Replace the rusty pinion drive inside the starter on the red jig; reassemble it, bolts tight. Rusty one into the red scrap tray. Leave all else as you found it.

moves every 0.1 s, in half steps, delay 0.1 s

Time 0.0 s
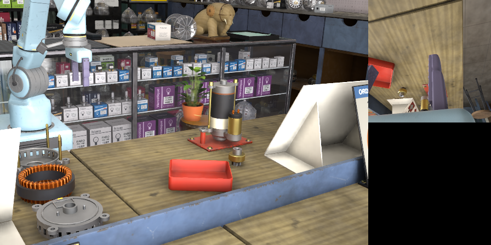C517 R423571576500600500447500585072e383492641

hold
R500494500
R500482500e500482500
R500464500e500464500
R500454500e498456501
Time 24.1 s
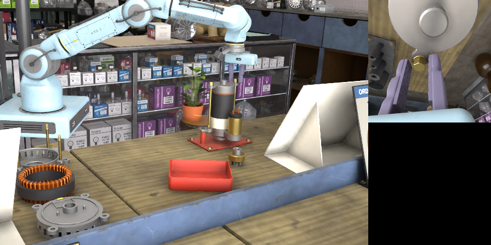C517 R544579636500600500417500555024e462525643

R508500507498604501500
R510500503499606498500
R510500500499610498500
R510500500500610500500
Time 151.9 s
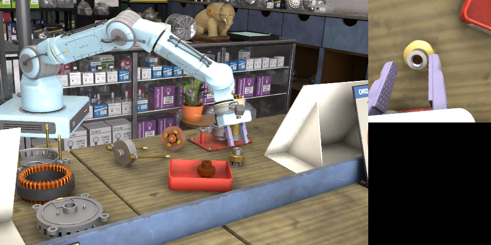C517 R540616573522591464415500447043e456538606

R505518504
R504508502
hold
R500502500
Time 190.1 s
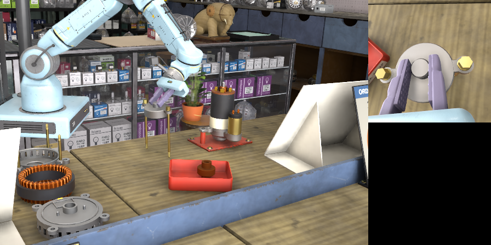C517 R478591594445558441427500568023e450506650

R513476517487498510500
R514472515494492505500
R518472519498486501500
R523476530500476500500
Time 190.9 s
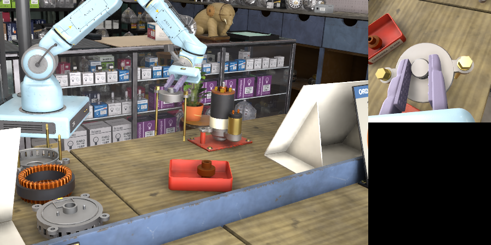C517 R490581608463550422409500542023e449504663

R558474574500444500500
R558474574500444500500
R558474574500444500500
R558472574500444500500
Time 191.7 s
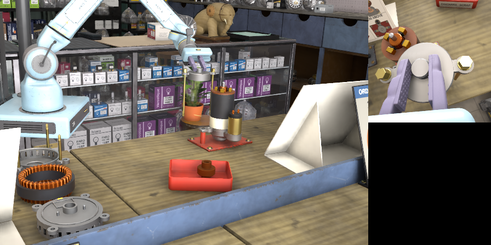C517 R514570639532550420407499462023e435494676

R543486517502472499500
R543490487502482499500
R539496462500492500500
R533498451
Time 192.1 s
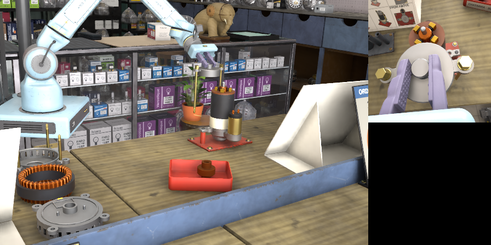C517 R523568641546550427416500446023e434493674

R530498451
R525498458
R522498463
R518498468
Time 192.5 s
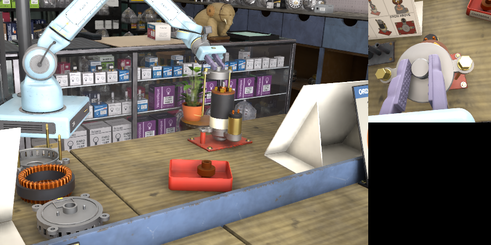C517 R530568631547550427416499446023e439496670

R518498471
R516500472
R513498477
R506498488
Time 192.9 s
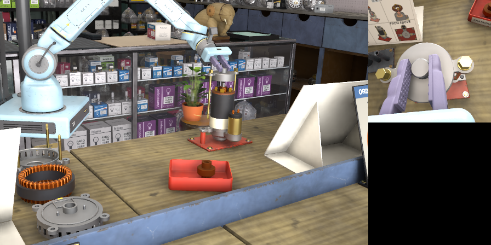C517 R534568625547550427416499446023e442498667

hold
hold
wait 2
R500504503500498497500
R500512503502496496500
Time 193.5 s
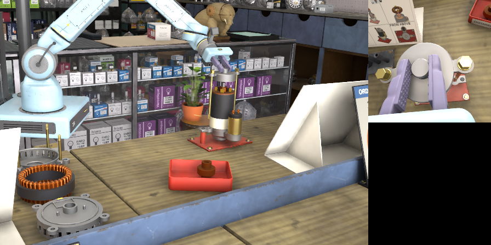C517 R534568624547550427416499446023e442498666

R498516501
R499516498
R500516500
R500518500
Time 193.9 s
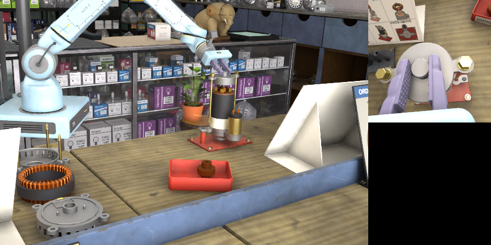C517 R534571624549550428417501444023e443499666

R500518500
R498516501
R498508501
hold
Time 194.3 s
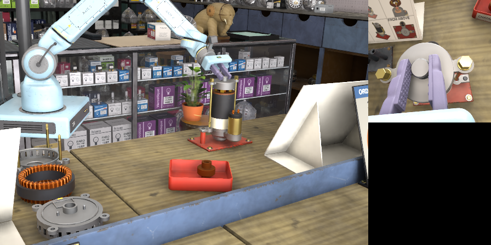C517 R534575624549550428417501444023e445501667

hold
R500498500500500500508
hold
hold
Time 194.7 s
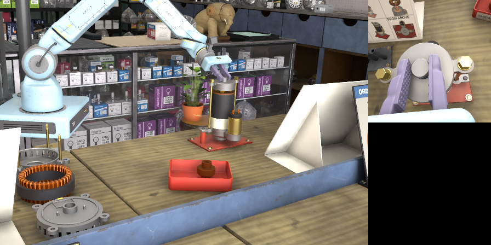C517 R534575624549550428417501444024e445501667

hold
R500502500
R500506500
R500510500e506504495
R500514500
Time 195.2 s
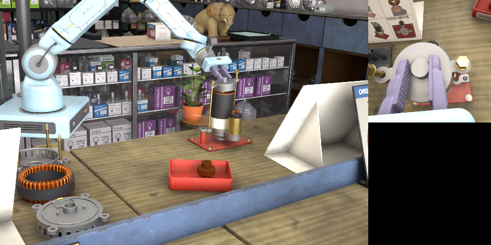C517 R534576624549550428417501445025e445501667

R500510500
hold
R500504500
hold
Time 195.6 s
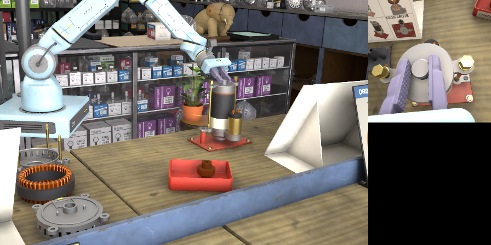C517 R534577624549550428417502444024e446502666

hold
R500506500500500500510
R500506500500500500508
hold
hold
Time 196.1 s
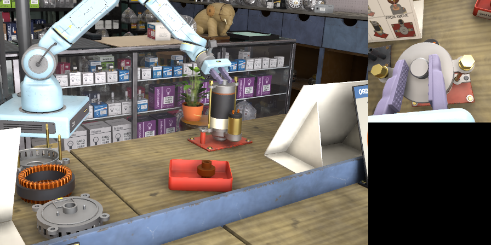C517 R534578624549550428417502444033e446502667

R500492500
R497480500
R496466498504502502500
R500458500511504507500
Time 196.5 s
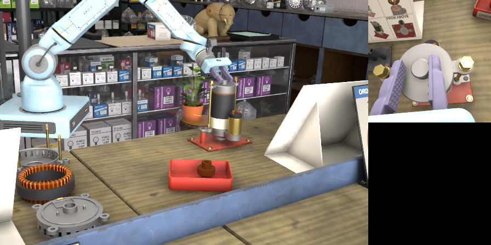C517 R534576624549550428417502444032e445501666

R507462502517508512500
R512480509529512518500
R514496515540514522500
R515500513544516524500
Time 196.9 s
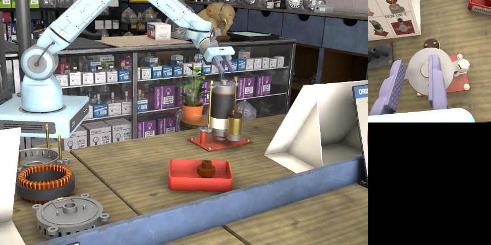C517 R535569625540563433414501450032e443498660

R515500516547516524500
R516500518547516522500
R516498518549518520500
R516498518550518519500
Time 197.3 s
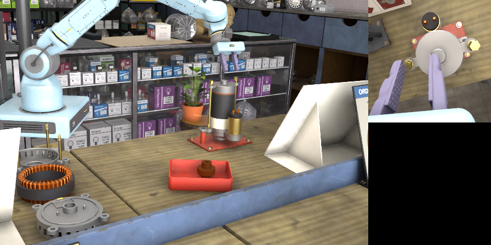C517 R538569628522585452409501459032e449504650

R516498518549516518500
R515498516542514515500
R511504514534512511500
R507520509523508507500
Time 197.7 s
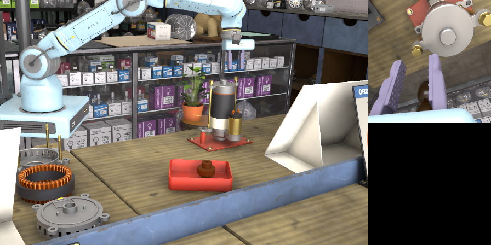C517 R542568632504599488404500472032e459518642

R502524503512506503500
hold
R500502500
hold
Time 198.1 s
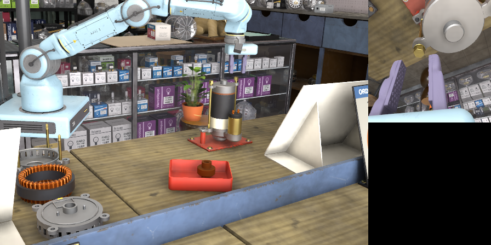C517 R543572633500600500403500477032e461523640

hold
hold
R502506499506494498492
R503514498510488497500
R502520496509488498500
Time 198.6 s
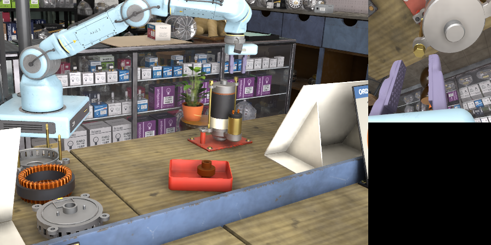C517 R543572633500600500403500476032e461524639

R503522498507490499500
R506516501
R507512499
R504506502
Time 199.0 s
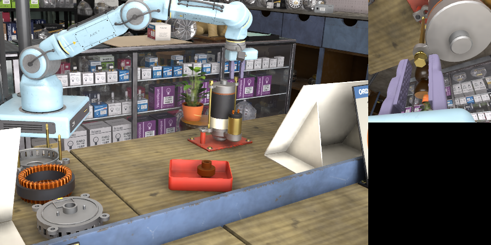C517 R544576633501600507405503468024e462526636

R501502502
hold
hold
R500500500502500499476
hold
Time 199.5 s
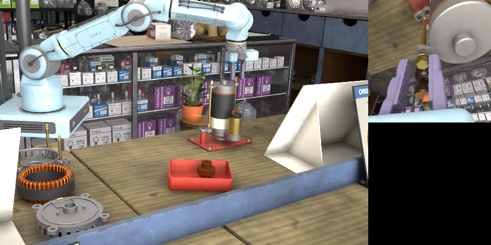C517 R544577633501600507405503468024e463527637

R502500499500500500500
hold
hold
hold
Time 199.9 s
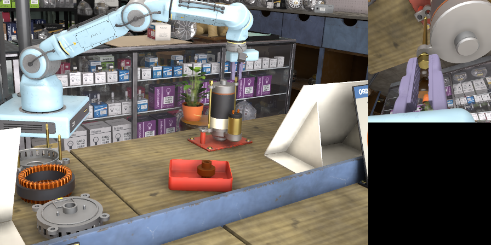C517 R544577633501600507405504468012e463527636

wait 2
R500500500
R500498500
R500496500498500501500
R501496504491500502500
R501498507487500503500
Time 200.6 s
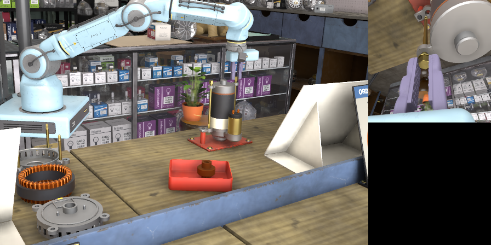C517 R544576633501600507405503468012e463527637

R499502506488500501500
R498504501
R500506500
R500506500
